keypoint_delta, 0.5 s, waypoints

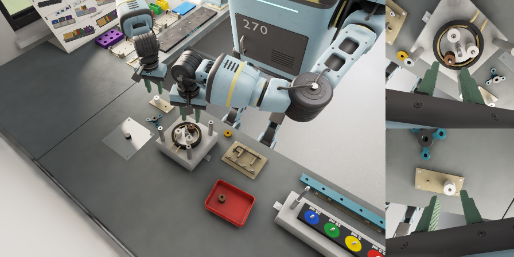R -174 706 724, 0 100 0, -98 0 22, 36. L -28 648 531, 0 100 0, -98 0 22, 36. Base. Camera 781, -3 80 60, 100 3 0

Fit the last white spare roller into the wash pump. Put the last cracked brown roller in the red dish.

R500543499500501501500501501 L500550500 B500500500
